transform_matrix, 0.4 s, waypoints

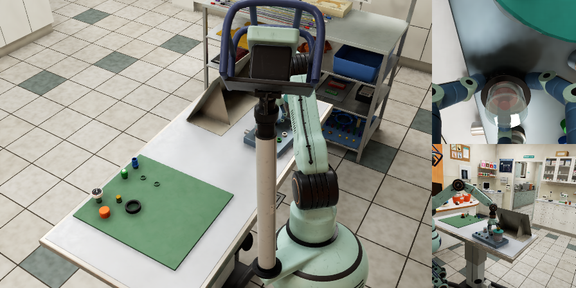R 513 -224 58, 0 -1 -100, -97 23 0, 50, tips 0 -31 146, 29 17 146, -29 18 146. Base. Camera -721 733 1225, 67 -37 -64, -49 -87 0
matrix: -0.225 -0.974 -0.002 0.513 -0.974 0.225 -0.009 -0.224 0.009 0.000 -1.000 0.058; gripper: 0.050; thumb: 0.000 -0.031 0.146; index: 0.029 0.017 0.146; middle: -0.029 0.018 0.146
base: 0.000 0.000 0.000

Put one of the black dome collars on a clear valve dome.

matrix: -0.017 -1.000 -0.008 0.512 -1.000 0.017 -0.006 -0.224 0.006 0.008 -1.000 0.057; gripper: 0.055; thumb: 0.000 -0.034 0.146; index: 0.033 0.019 0.146; middle: -0.031 0.020 0.146
